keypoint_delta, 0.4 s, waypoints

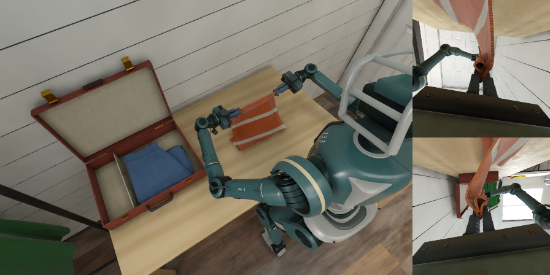R 290 835 800, -87 17 -47, 50 17 -85, 8. L 84 838 686, 86 17 48, -46 -13 88, 9. Base. Camera 1006, -8 84 54, 100 9 0

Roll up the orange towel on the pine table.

R501504500502483493495501509 L500504499505482495496498507 B500500500
